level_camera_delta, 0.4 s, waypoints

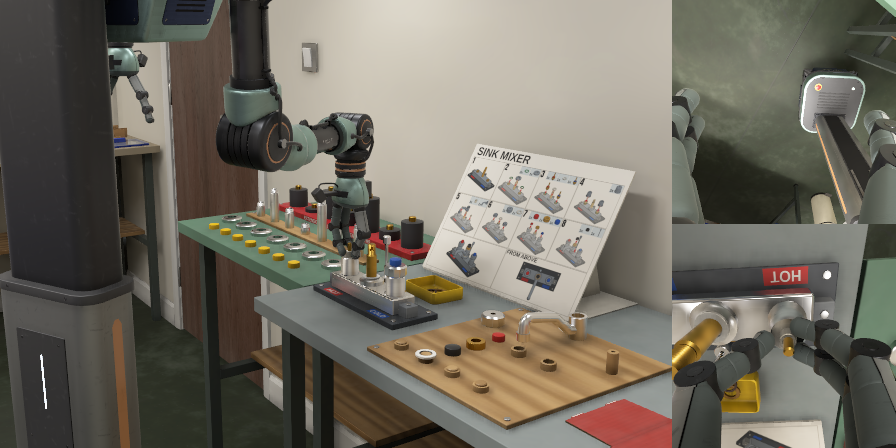R 28 445 1589, 0 100 0, -54 0 84, 12, tips 0 -16 146, 12 13 146, -12 13 146. L -475 209 1870, 0 100 0, 87 0 -50, 126, tips 0 75 145, 12 -74 147, -12 -74 147. Base. Camera 531, 0 24 97, 100 0 0

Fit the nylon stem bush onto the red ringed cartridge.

R500489499500500500525t500491500i500515500m500514500 L500500500 B500500500
